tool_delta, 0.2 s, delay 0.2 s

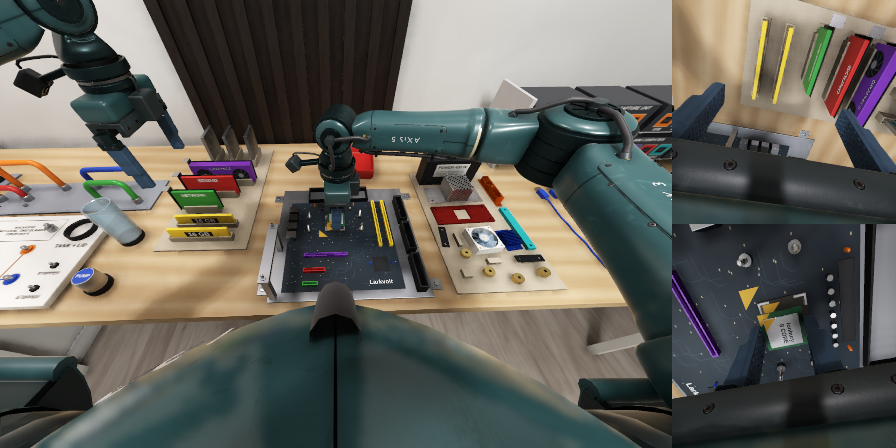R 1 388 348, 0 100 -1, -3 1 100, 39. L -318 238 353, 0 100 0, -3 0 100, 110. Base. Head 0 50. Camera 430, 0 77 64, 100 0 0

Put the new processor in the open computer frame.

R503502504500500500497 L500500500 B500500500
